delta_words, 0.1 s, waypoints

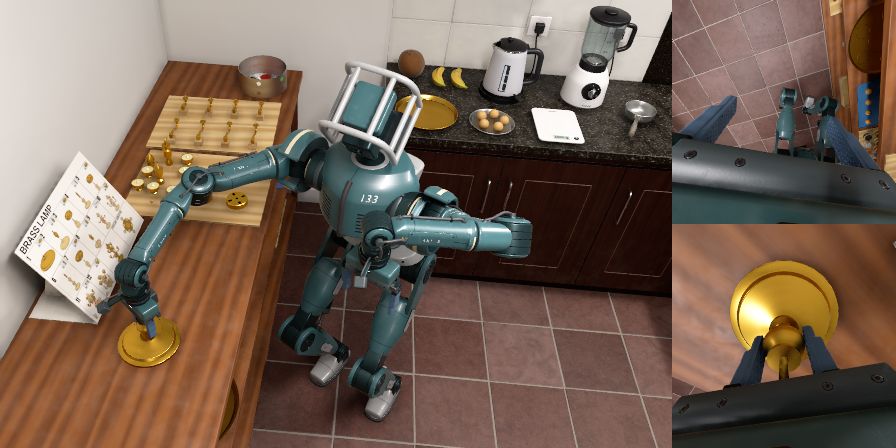R -440 1340 1015, 0 100 0, -73 0 69, 45. L 121 1084 923, 0 100 0, -82 0 57, 110. Base. Camera 1407, 3 68 73, 100 -4 0

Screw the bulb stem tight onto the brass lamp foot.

R cw 16 close 5 L right 0 B500500500
